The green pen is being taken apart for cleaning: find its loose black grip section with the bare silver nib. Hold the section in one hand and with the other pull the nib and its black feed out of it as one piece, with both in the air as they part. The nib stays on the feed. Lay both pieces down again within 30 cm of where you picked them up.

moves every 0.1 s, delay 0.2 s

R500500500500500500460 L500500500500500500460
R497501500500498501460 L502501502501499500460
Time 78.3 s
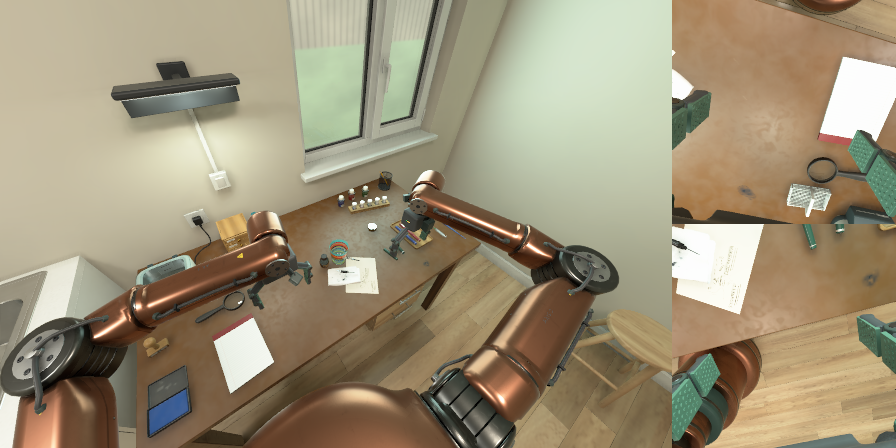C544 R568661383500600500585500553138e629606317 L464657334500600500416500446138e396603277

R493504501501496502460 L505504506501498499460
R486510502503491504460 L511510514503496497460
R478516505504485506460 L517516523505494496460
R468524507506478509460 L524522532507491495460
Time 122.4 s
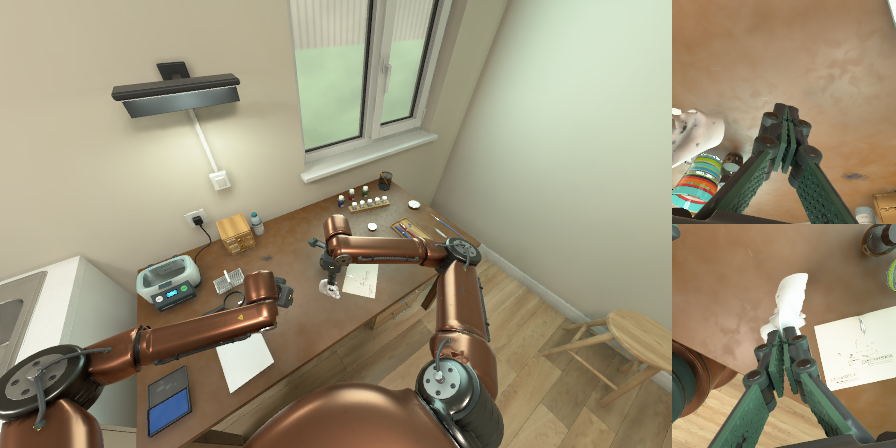C544 R498683361493600502522500598002e590635349 L459693346508594533402500522000e384616269

hold
hold
hold
hold
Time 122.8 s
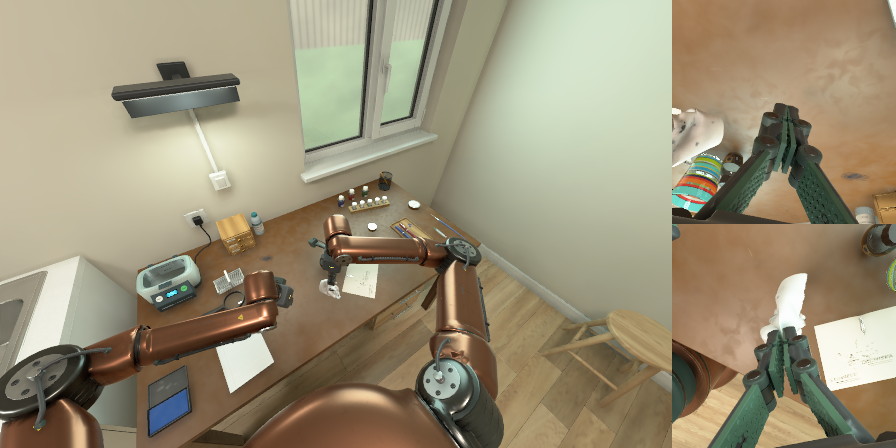C544 R498683361493600502522500598002e590635349 L459693346508594533402500522000e384616269

hold
hold
hold
hold
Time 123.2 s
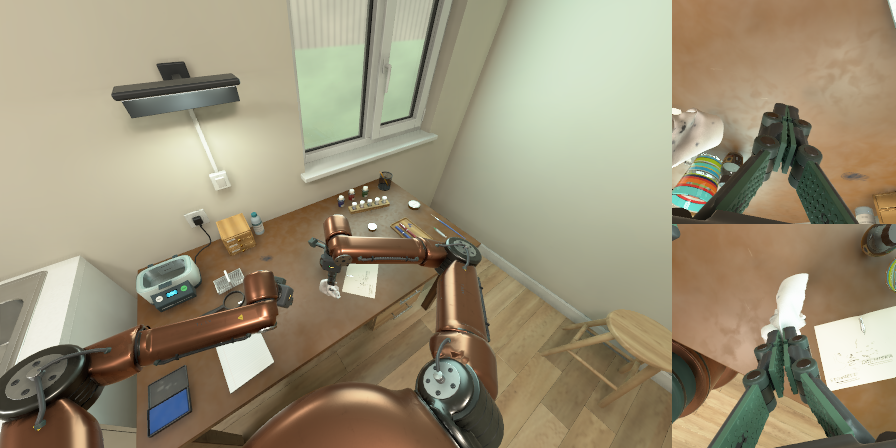C544 R498683361493600502522500598002e590635349 L459693346508594533402500522000e384616269

hold
hold
hold
hold
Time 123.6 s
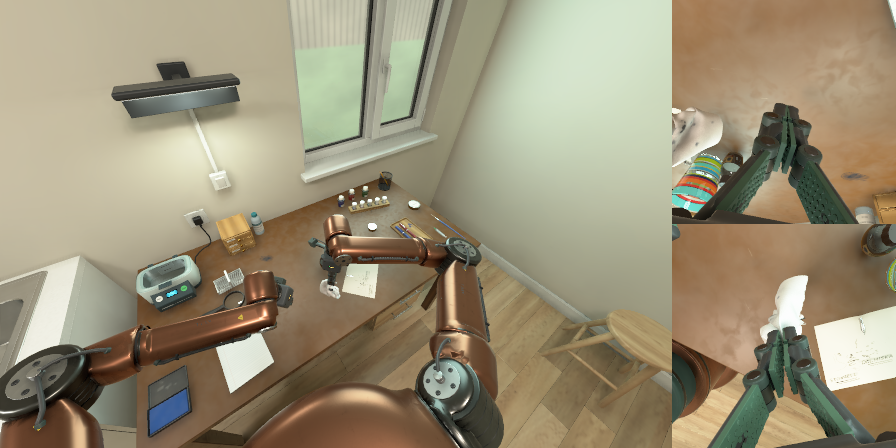C544 R498683361493600501522500598002e590635349 L459693346508594533402500522000e384616269

hold
hold
hold
hold
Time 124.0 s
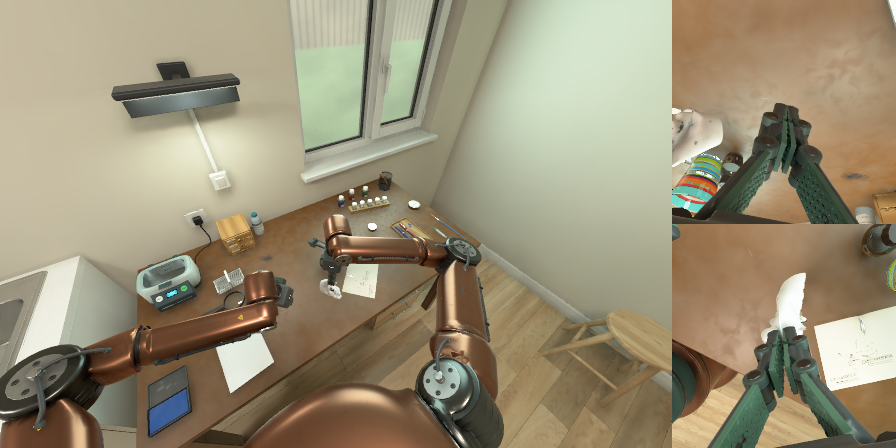C544 R498683361493600501522500598002e590635349 L459693346508594533402500522000e384616269

hold
hold
hold
hold
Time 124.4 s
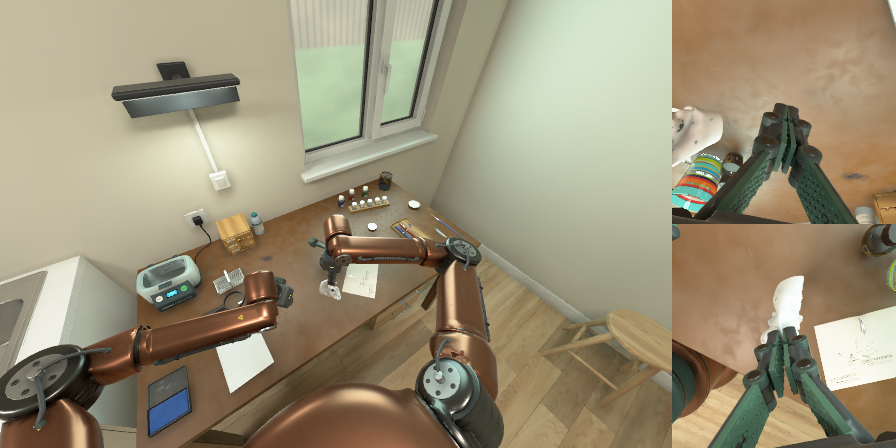C544 R498683361493600502522500598002e590635349 L459693346508594533402500522000e384616269

hold
hold
hold
hold
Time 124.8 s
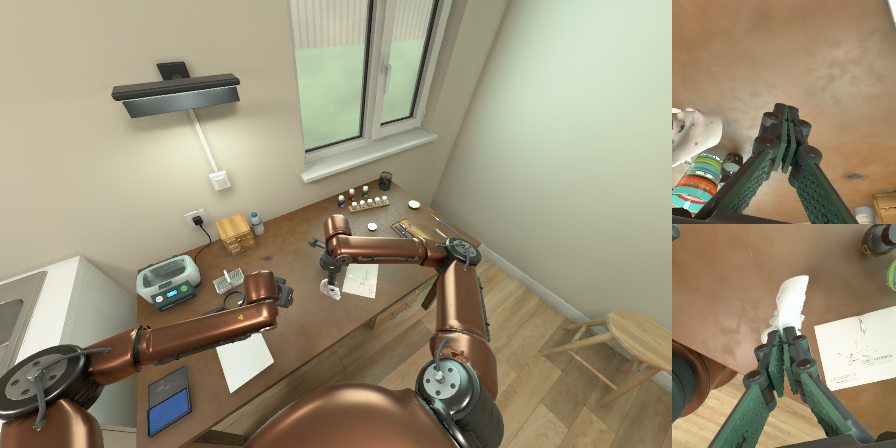C544 R498683361493600502522500598002e590635349 L459693346508594533402500522000e384616269

hold
hold
hold
hold
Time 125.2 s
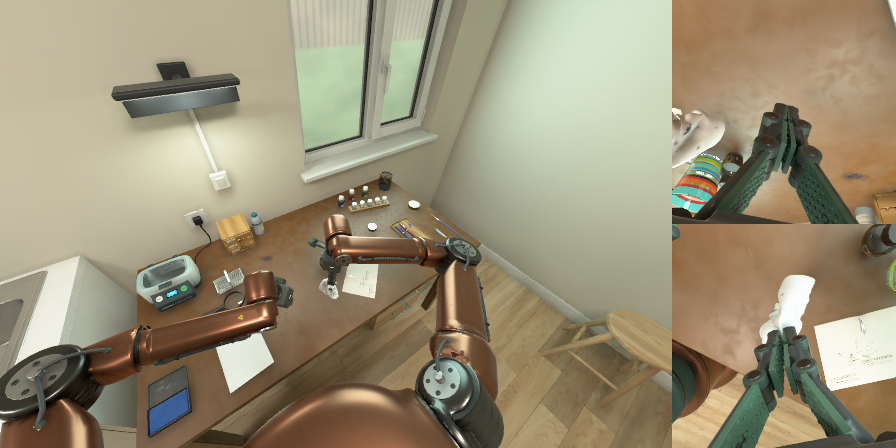C544 R498683361493600502522500598002e590635349 L459693346508594533402500522000e384616269

hold
hold
hold
R498502498500497502500 L500500499499498500540
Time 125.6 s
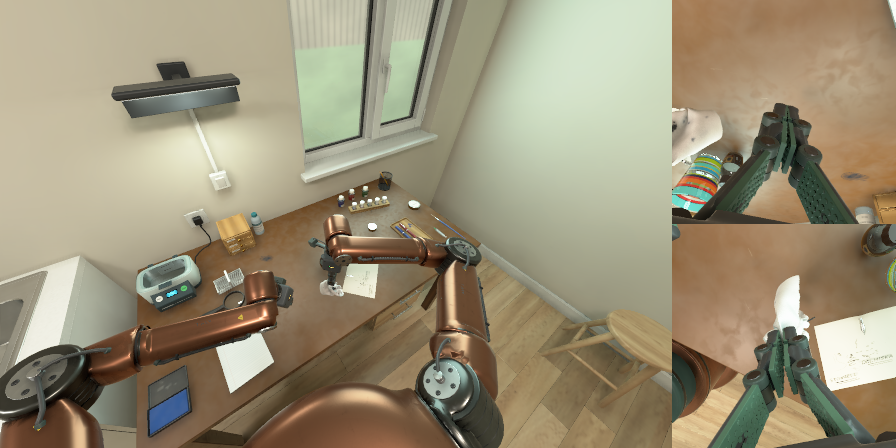C544 R498683361493600501522500598002e590635349 L459693346508594533402500522000e384616269

R494506497500493504500 L500500498498495500500
R489512495499488508500 L500500498497490500500
R485516493499483511500 L500500497496486500500
R482520492499479514500 L500500497494483500500
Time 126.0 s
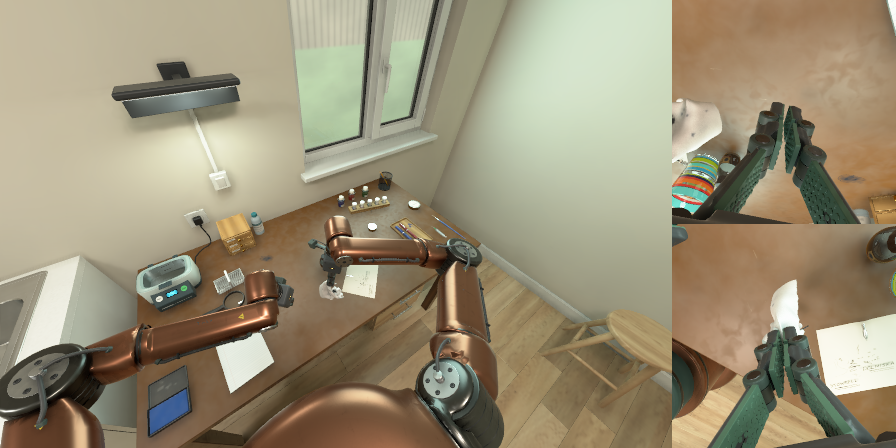C544 R496685361489599501514501599002e591637349 L459693345506595532401501516012e385616270

R481520491499477515500 L500499496494483500500
R480521491499477515500 L500499496494482500500
R481521491499478515500 L500500496494482500500
R482521491499479514500 L500500496494482500500
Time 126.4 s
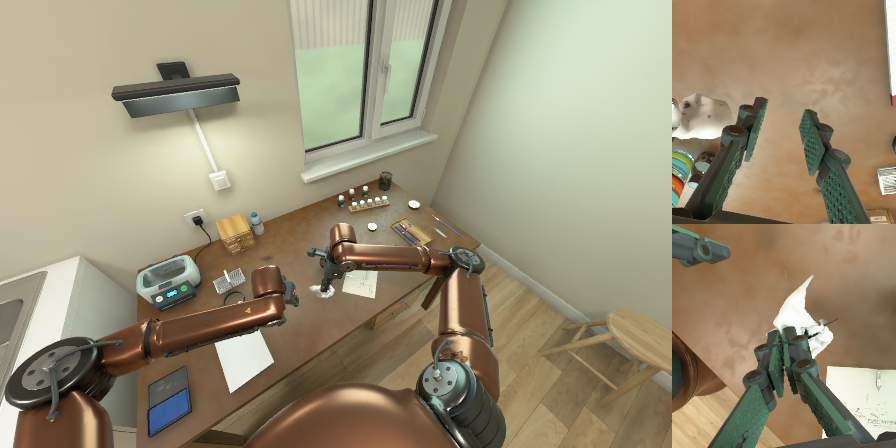C544 R490692358472596493487503599002e595643345 L459693344500597526400502495040e388616273

R484521493499480513500 L500500496494484500500
R490520495499485510500 L500500497495487500500
R496520497499490506500 L500500497497491500500
R502520500500496503500
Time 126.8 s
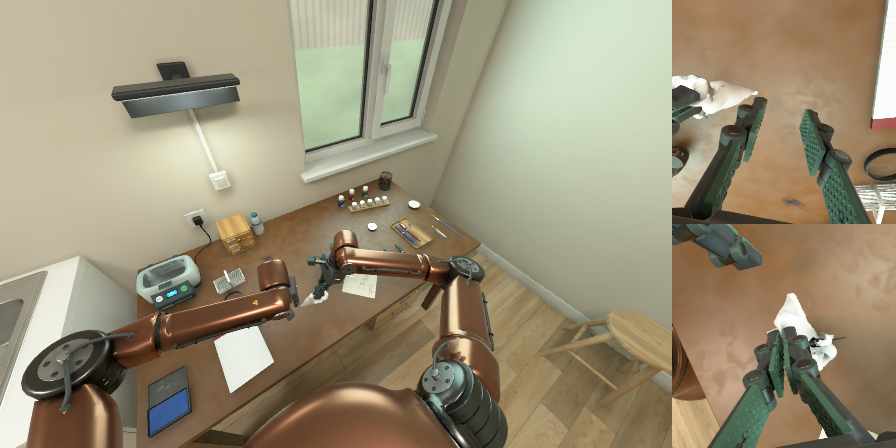C544 R484700355460590483462501593002e596650342 L459693343496598518403501474040e392616275

R505520502
R508519503
R509519504
R510516505
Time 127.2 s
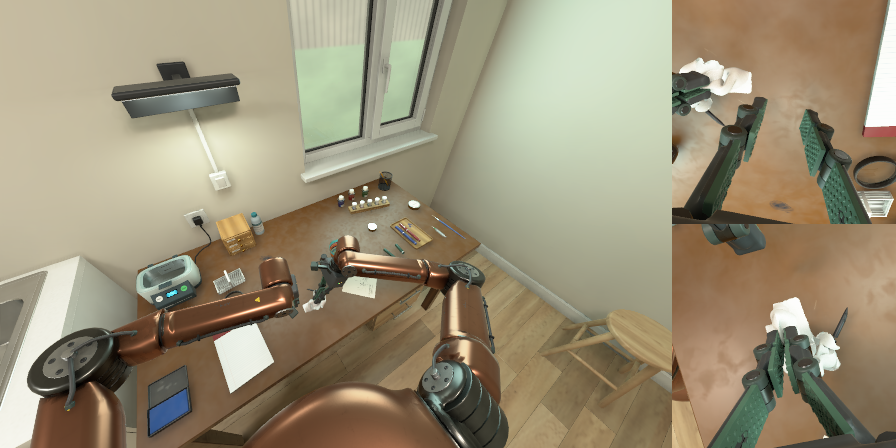C544 R485707356458589482459499591002e597653341 L458693343495598517404500470040e392616276

R513509505 L500499500
R516505506
R517505507 L501500500
R516506508
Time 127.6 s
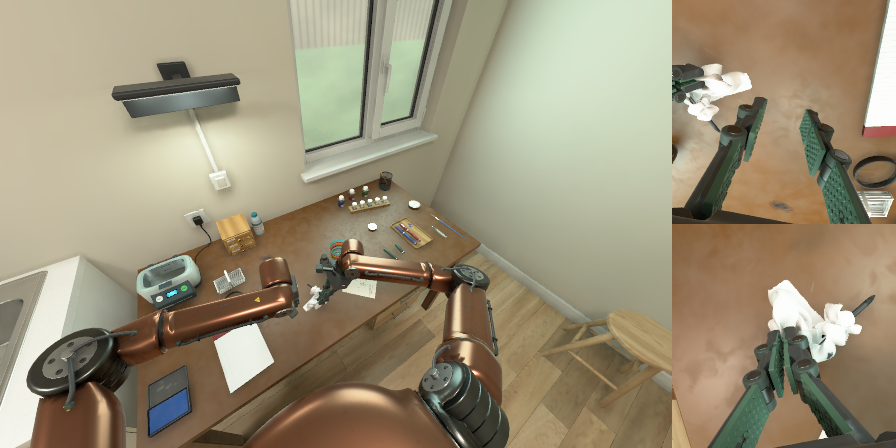C544 R489712357458589482459500591002e600654339 L459693343495598517404500470040e392616276

R516504507
R512503505
R509502503
hold
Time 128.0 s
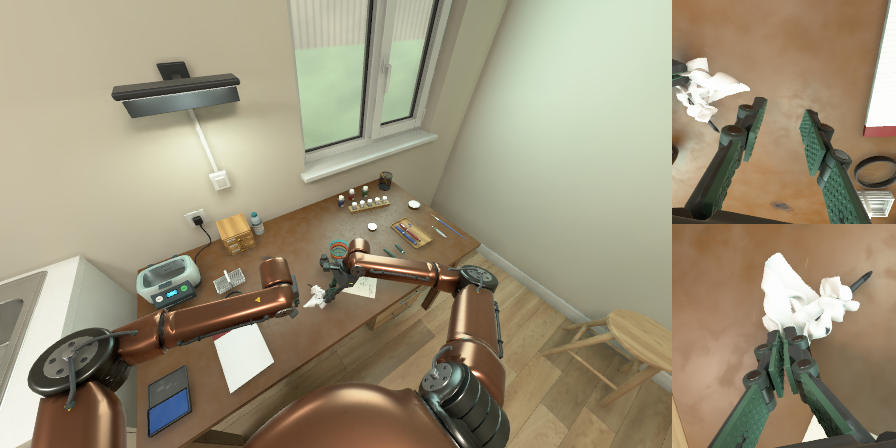C544 R495714360458589482459500591002e605651336 L459693343495598517404500471040e392616276

hold
hold
hold
hold
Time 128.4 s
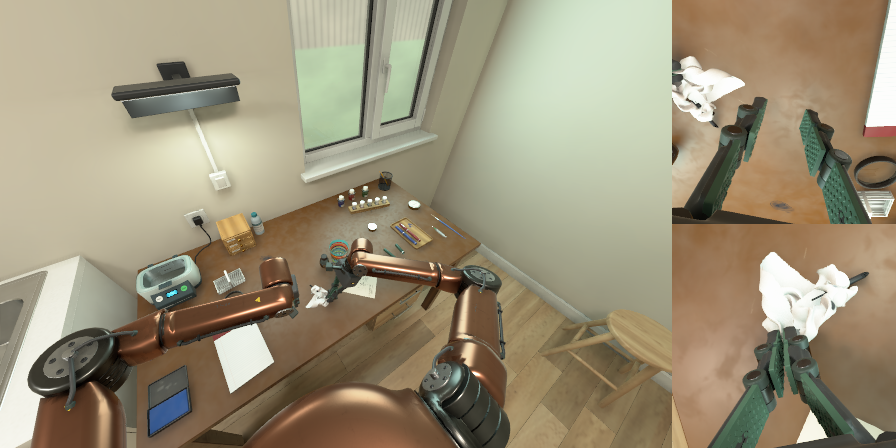C544 R497714360458589482459500591002e606651336 L459693343495598517404500471040e392616276

hold
hold
R500500500
hold
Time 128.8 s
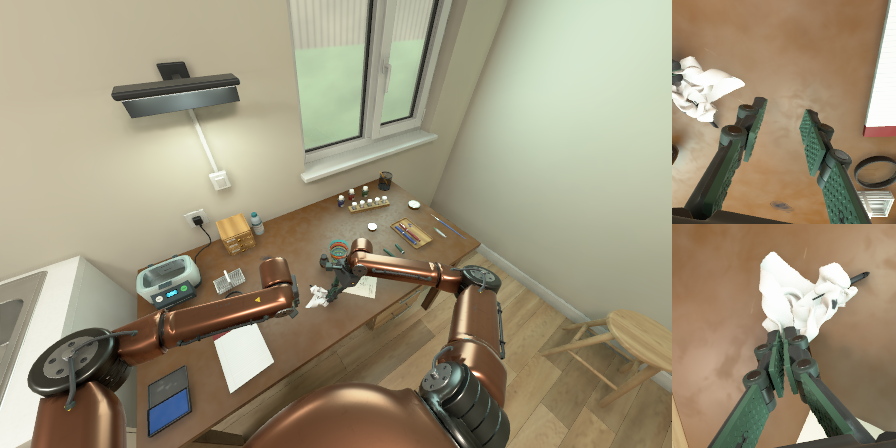C544 R497714360459589482459500591002e606651336 L459693343495598517404500471040e392616276

hold
hold
hold
hold
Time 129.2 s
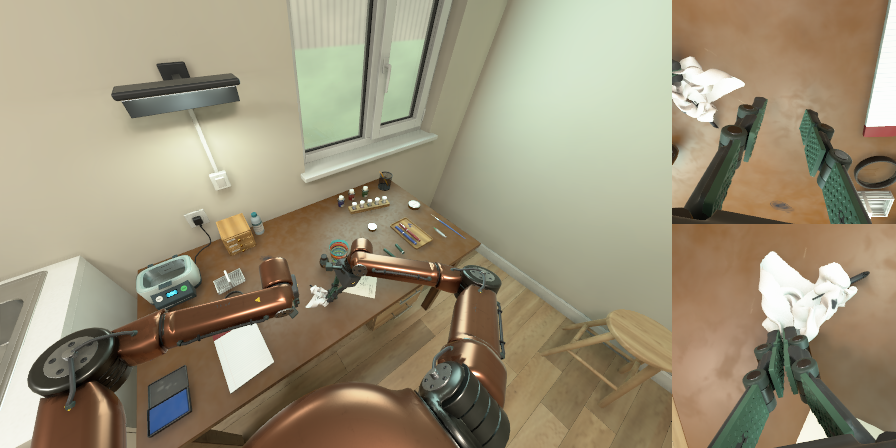C544 R497714360459589482459500591002e606651336 L459693343495598517404500471040e392616276

hold
hold
hold
hold
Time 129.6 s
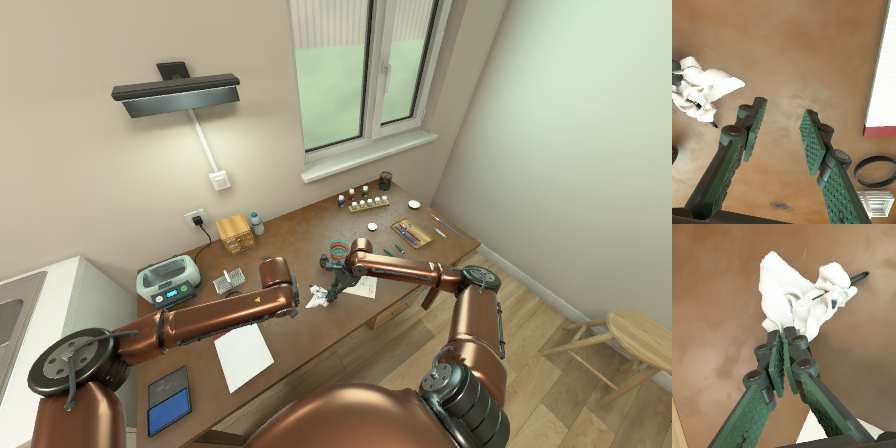C544 R497714360459589482459500591002e606651336 L459693343495598517404500471040e392616276

hold
hold
hold
hold
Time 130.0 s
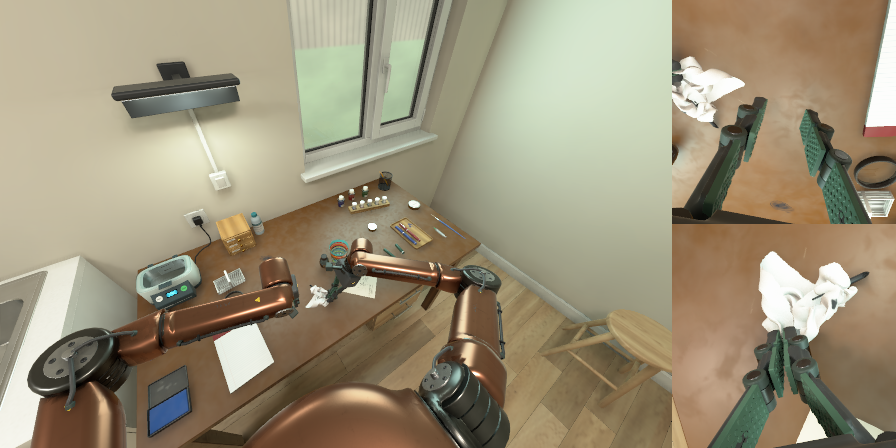C544 R497714360459589482459500591002e606651336 L459693343495598517404500471040e392616276

hold
hold
hold
hold
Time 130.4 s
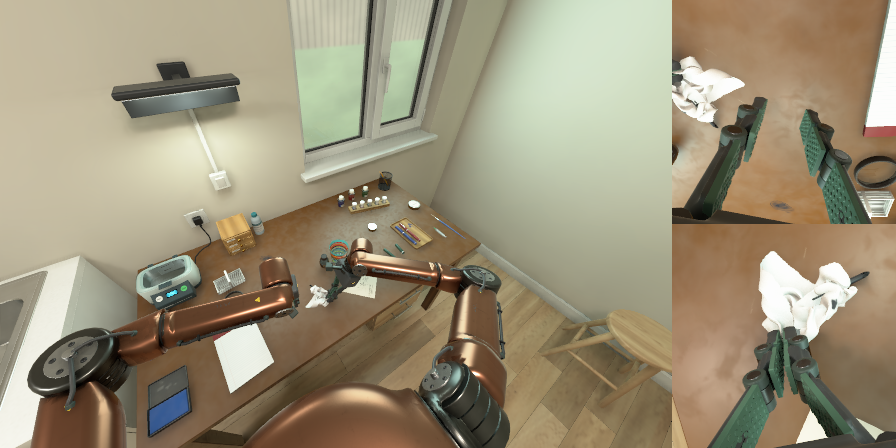C544 R497714360459589482459500591002e606651336 L459693343495598517404500471040e392616276

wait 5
R500497500
R499493501
R499487502
R498483502
R498480502
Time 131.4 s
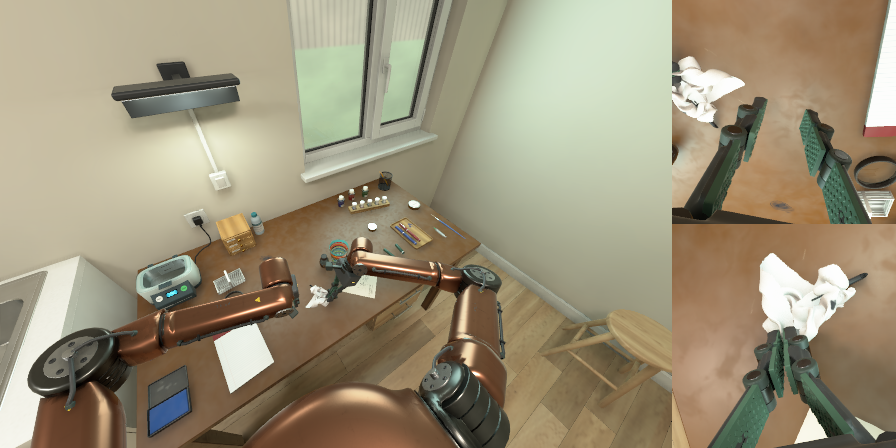C544 R496712361459589482459500591002e606650336 L459693343495598517404500471040e392616276

R497479503
R497479504
R498480504
R498481505
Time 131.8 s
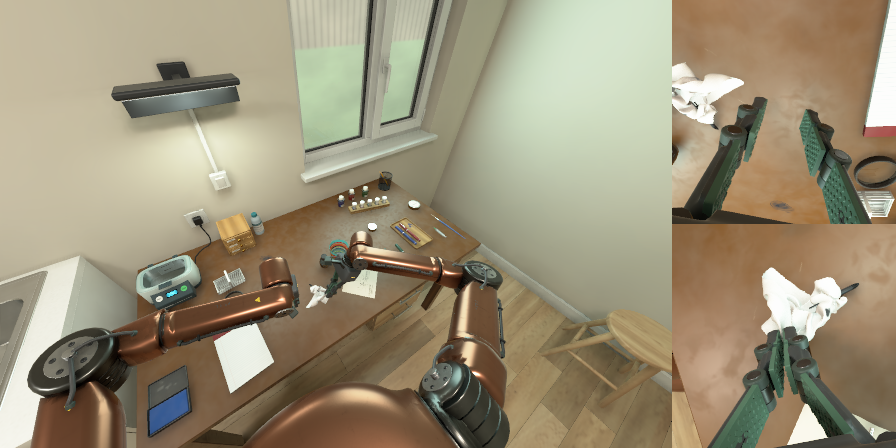C544 R496706362458589482459499591002e605648337 L459693343495598517404500471040e392616276

R499482505
R499484505
R499485505
R498486505
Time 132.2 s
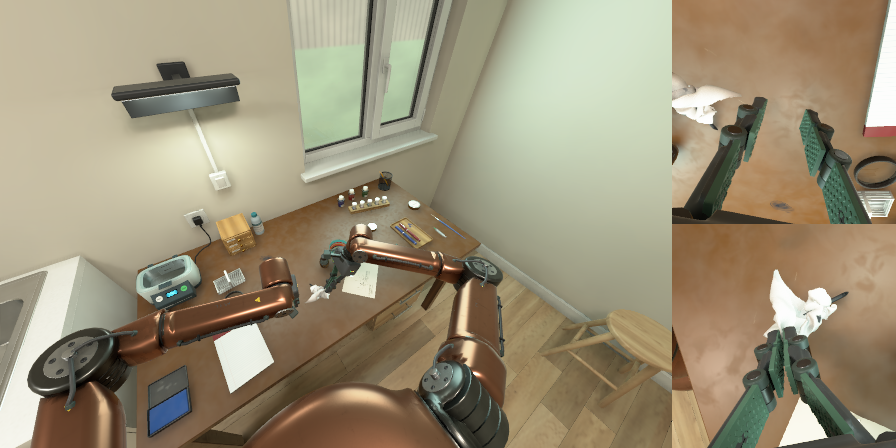C544 R495698364459589482459500591002e604644339 L459693343495598517404500471040e392616276

R499486505
R499486505
R499485505
R499486505
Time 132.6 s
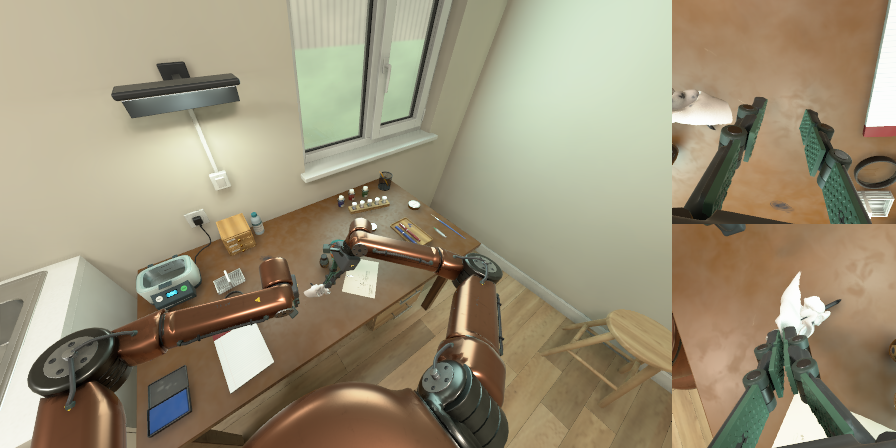C544 R495693366459589482459500591002e603642340 L459693343495598517404500471040e392616276

R499486505
R499486505
R499487505
R499490504
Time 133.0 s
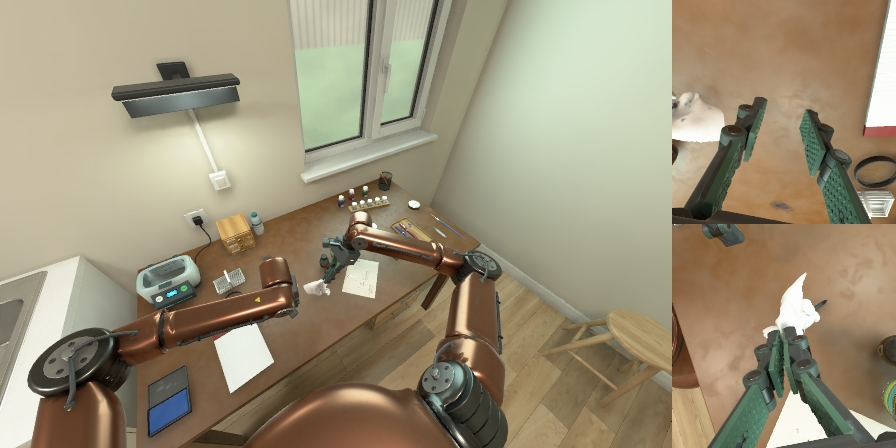C544 R494688368458589482459500591002e602640342 L459693343495598517404500471040e392616276

R499493503
hold
R500498500
hold
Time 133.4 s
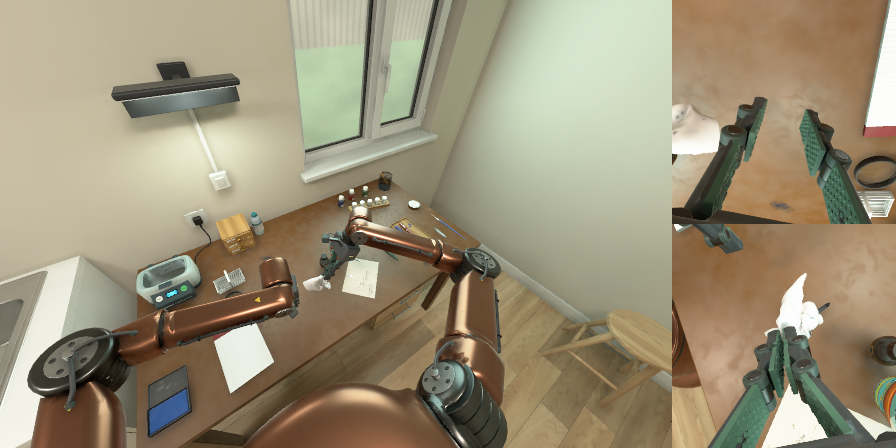C544 R494685369459589482459500591002e601639343 L459693343495598517404500471040e392616276

hold
hold
hold
hold
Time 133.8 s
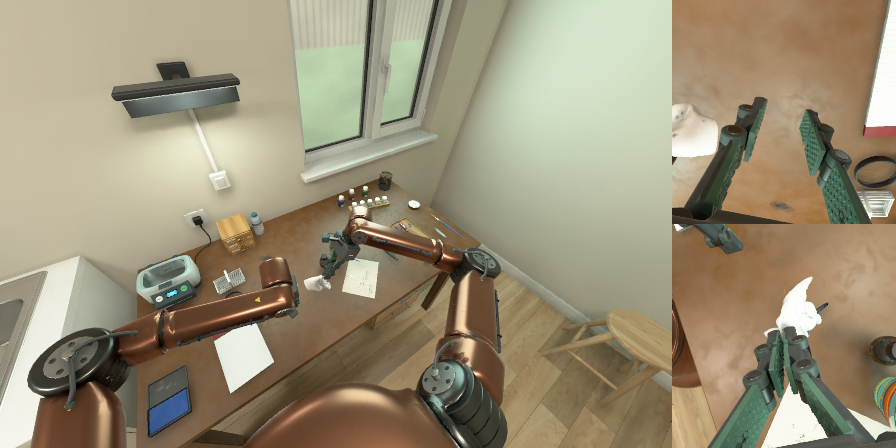C544 R494685369459589482459500591002e601639343 L459693343495598517404500471040e392616276

hold
hold
R496501497500499500500 L497498498500504500540
R491502493499498501500 L494497496501509500540
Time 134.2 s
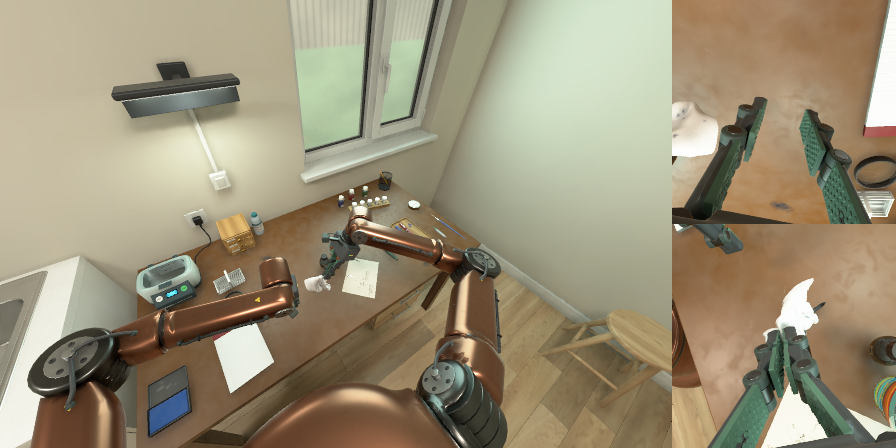C544 R494685369459589482459500591002e601639343 L459693343495598517404500471040e392616276

R483505486499497501500 L487496493503516500540e481494485
R476508480499496502500 L483496490504523499540
R472510476499496502500 L479494488504528499536
R470510475499495503500 L478493488504530499500
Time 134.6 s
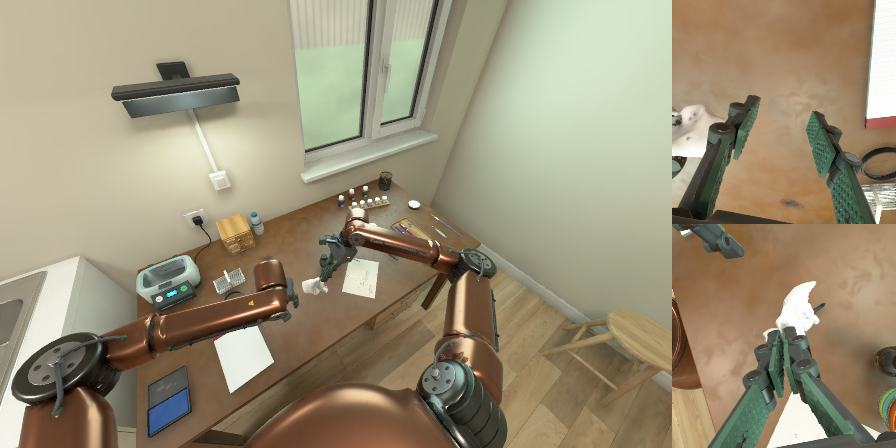C544 R490687366458589480457500590002e600640343 L456692341497598520401501483058e389615273

R470509475499495503500 L478493488505530499500
R470510475498495503500 L478494488505530499500
R471511476498496503500 L479494488505529499500
R473512478499496503500 L480495489504529500500
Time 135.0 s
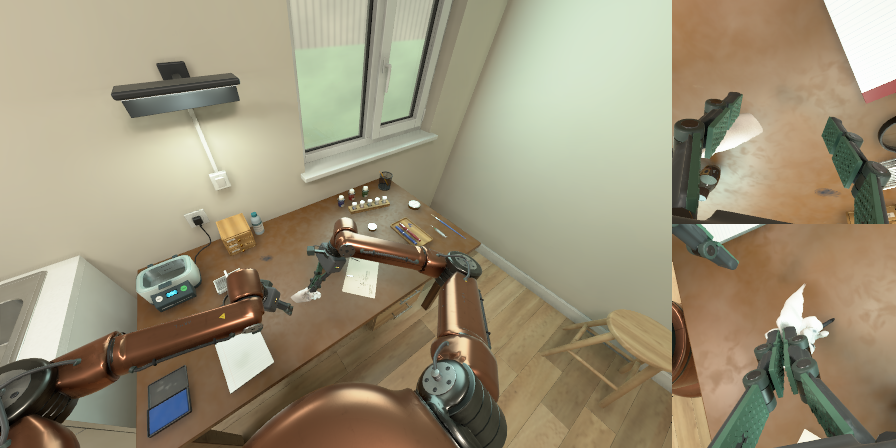C544 R478691356457587475450500587002e591648346 L447689336508596525403502526090e376614260

R480515483499497503500 L486495492503527500500e485494478
R488518489 L492497494502525500500e491494486
R496523495500499501500 L498498498501522500500e496496494
R500525499 L501500500500520500500
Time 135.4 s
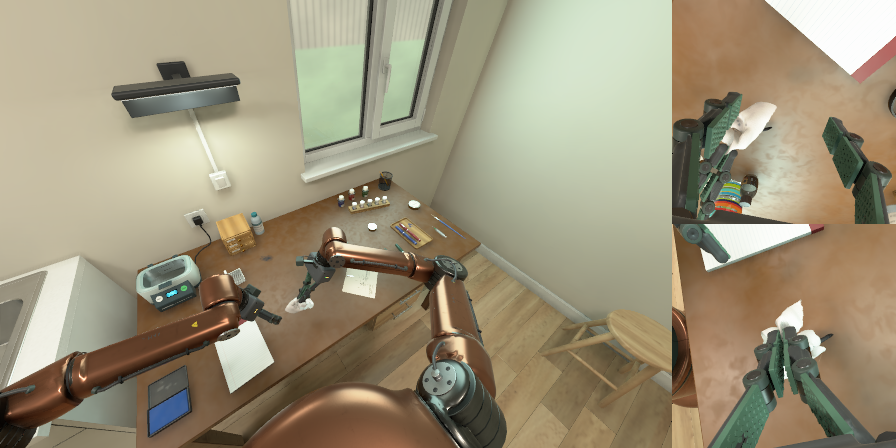C544 R471695350455585472447500585002e586653346 L442688333517595525416500554090e370613252

R502526501 L503499502500519500500
R504525502 L504500502500519500500
R507523504 L507501503500517500500
R510520506 L511503506500515500500
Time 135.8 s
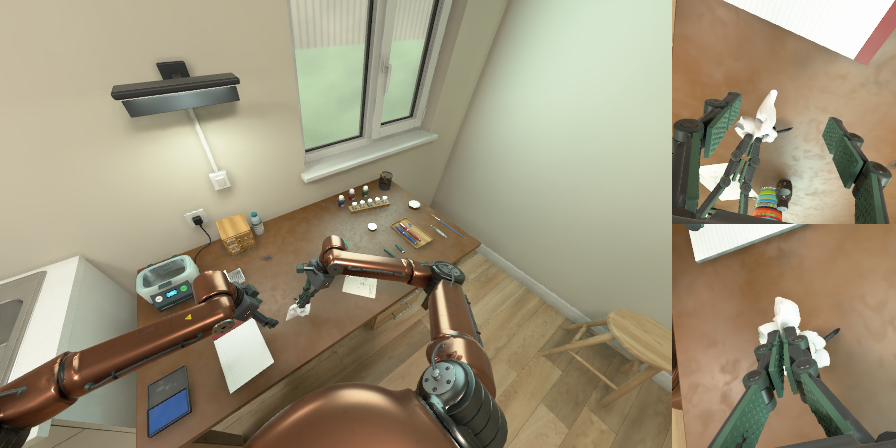C544 R471705349455585472446500584002e586658344 L442688333523595520435500576090e370612251

R514516509 L517506510500510500500
R518514511 L523508514
R520510513 L527511516e518506523
R521507513 L529511517e521506525
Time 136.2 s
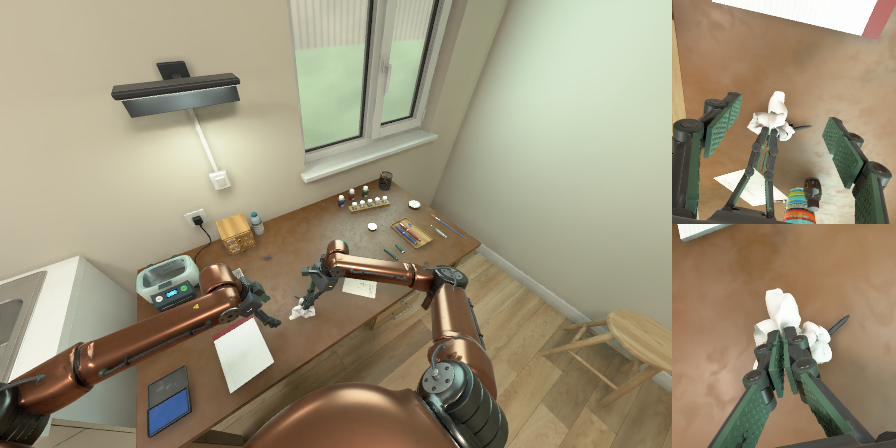C544 R474711352455585472446500584002e589659342 L447689336526595516446500584090e372613255

R522505514 L529512518e522507525
R523504514 L529512519e523509525
R522503514 L529512518
R522502513 L527510517
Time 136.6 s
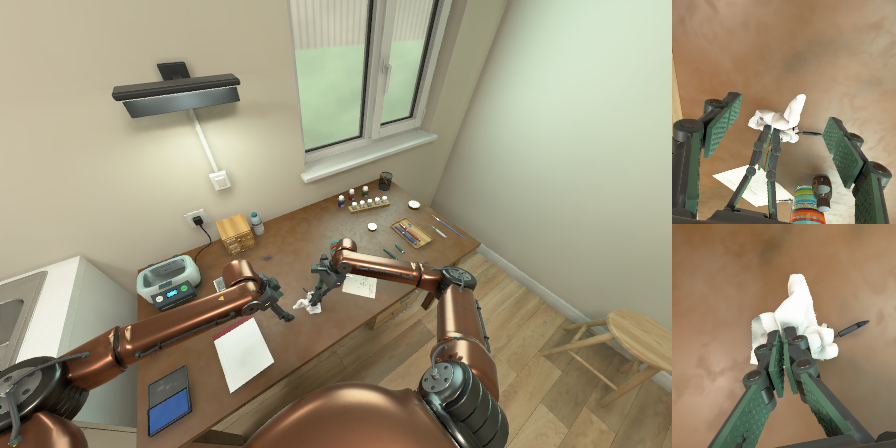C544 R483713357454584472446499584002e595657340 L458694343526595516447500585090e382617267

R517501510 L522507513
R512500507500500499500 L515505509
R506500503 L507503505
hold
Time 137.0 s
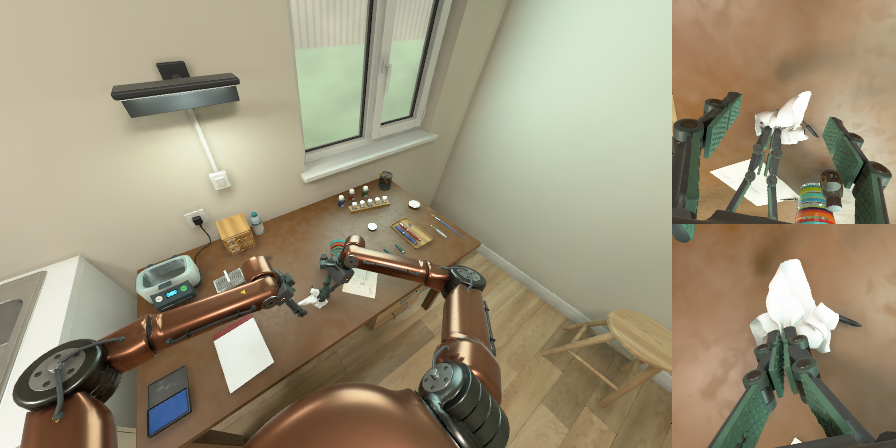C544 R489714361455585472447499585002e599655339 L466697348526595516447500585090e389619273

L500500500
hold
hold
hold
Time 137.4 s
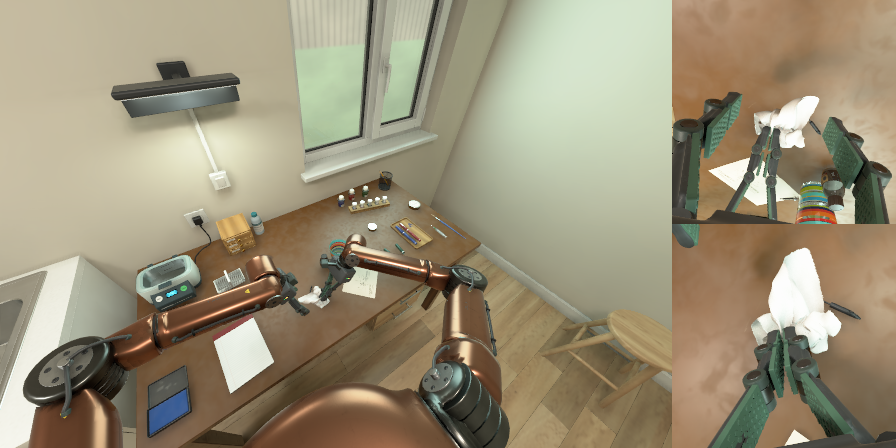C544 R490714362455585472447500585002e599655339 L467698349526595517446500584090e389620273

hold
hold
L500504503500500500472
L501508507
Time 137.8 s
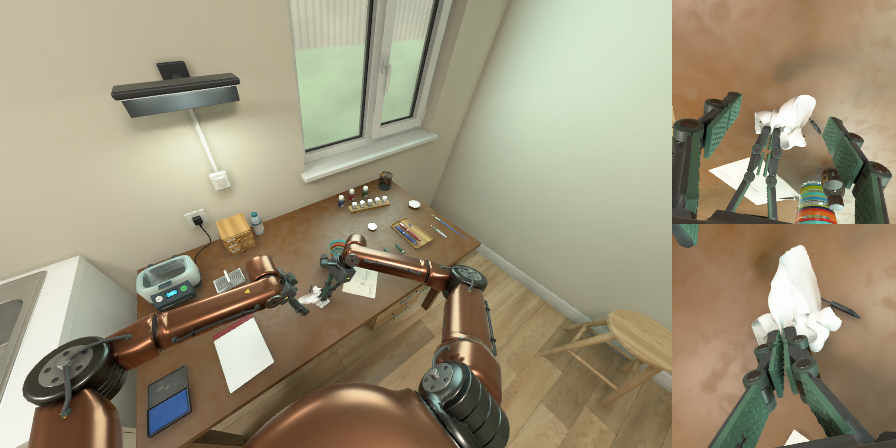C544 R490714362455585472447500585002e599655339 L467698349526595517446500584090e389620273

L502515513
L503518516
L502521515
L501520511
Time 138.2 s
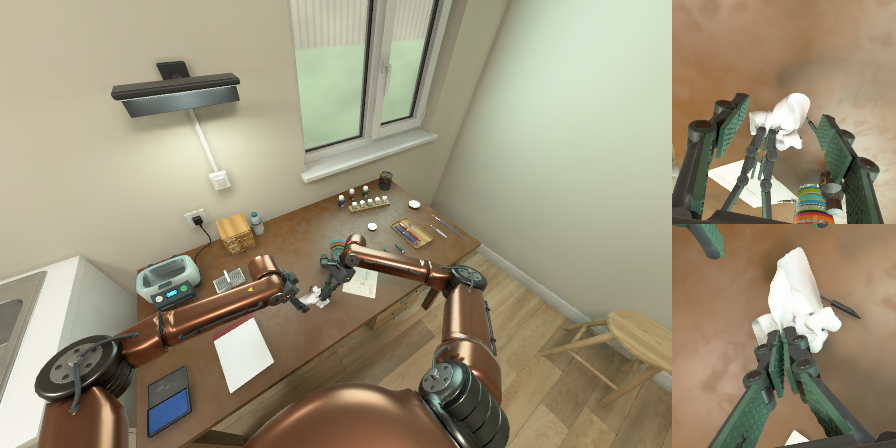C544 R490714362455585472447500585002e599655339 L468702353526595516447500585067e392623276

L500520506
L501519503
L501516501e503507501
L500512499
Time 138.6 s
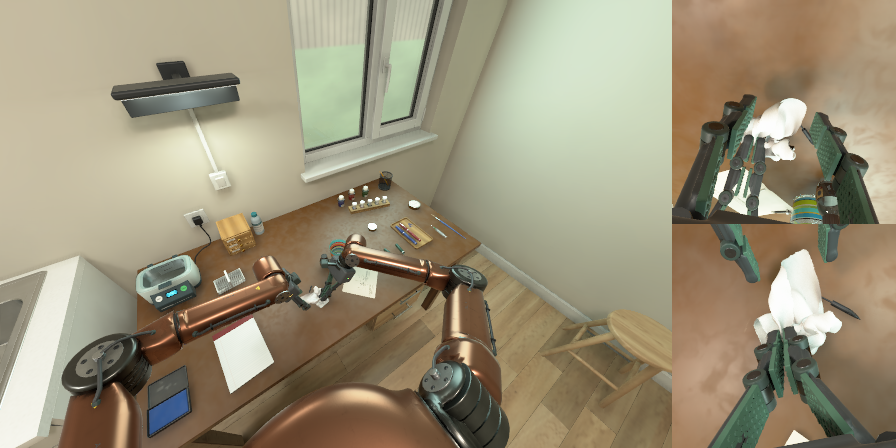C544 R490714362455585472447500585002e599655339 L468710356526595516447500585062e395628277

L500506499
hold
L500500500
hold
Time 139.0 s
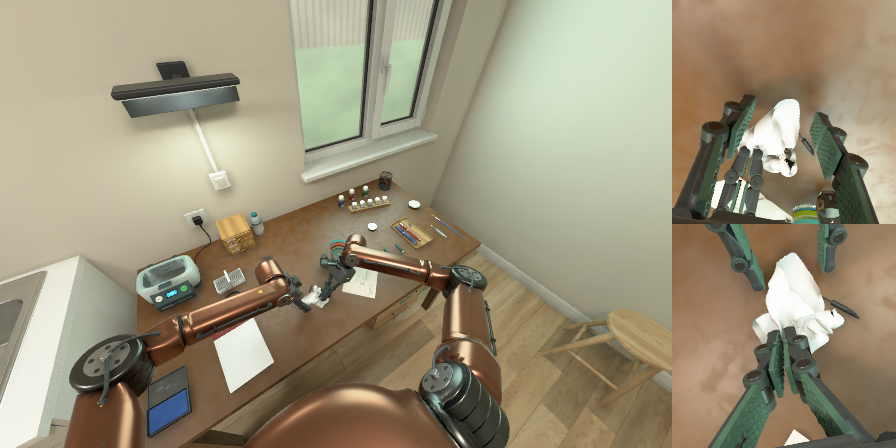C544 R490714362455585472447500585002e599655339 L468713356526595516446500584062e396629277

L500500500500500500460
L500500500500500500460
L500500500500500500460
L500499499500500500460
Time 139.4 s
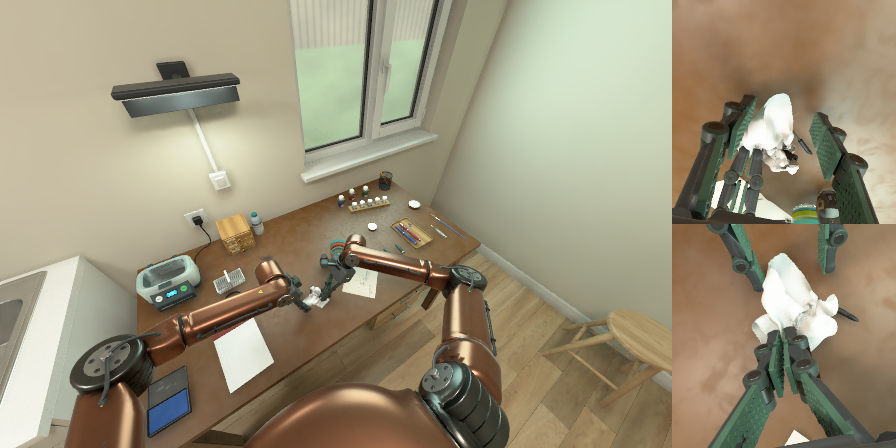C544 R490714362455585472447500585002e599655339 L468713356526595516446500584056e396629277

L500499499500500500460
L500499499500500500460
hold
hold
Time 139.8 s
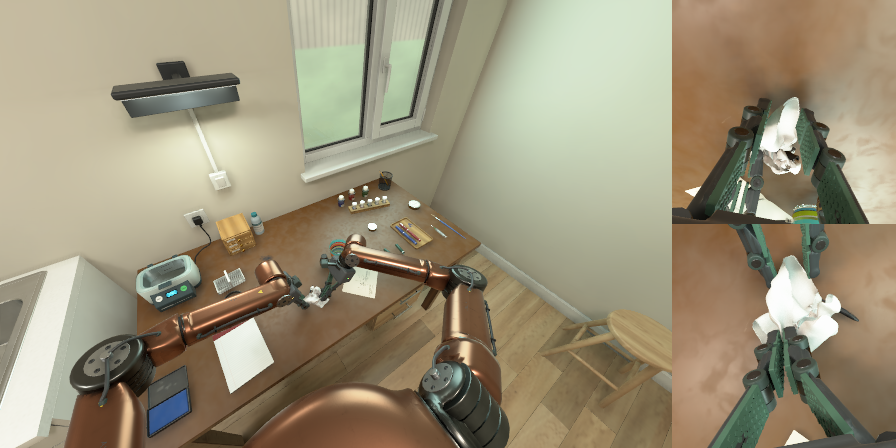C544 R490714362455585472447500585002e599655339 L468713356526595516446500584022e396629277

hold
hold
hold
hold
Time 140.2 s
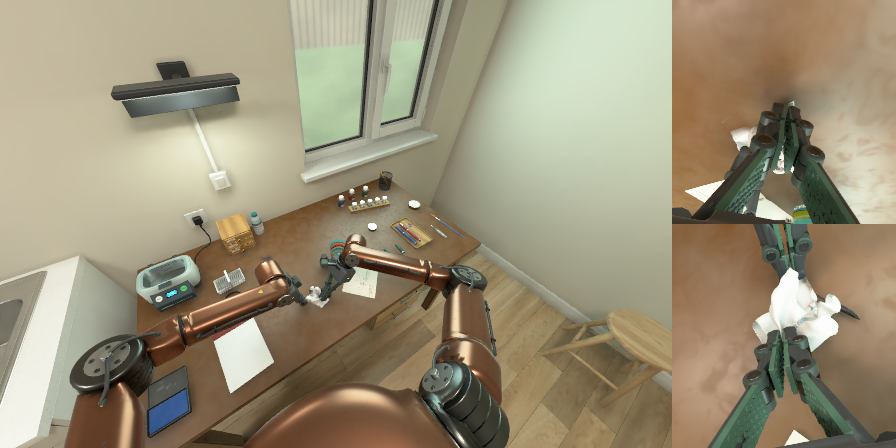C544 R490714362455585472447500585002e599655339 L468713356526595516446500584002e396629277

hold
hold
hold
hold
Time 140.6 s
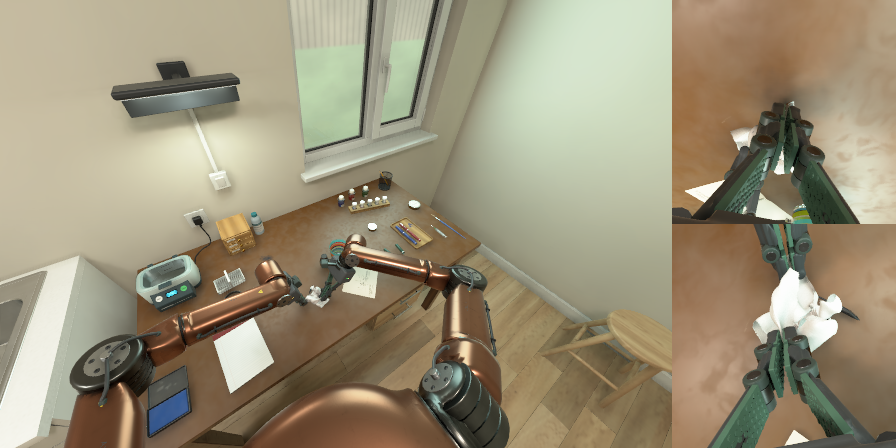C544 R490714362455585472447500585002e599655339 L468713356526595516446500584001e396629277

hold
hold
hold
hold
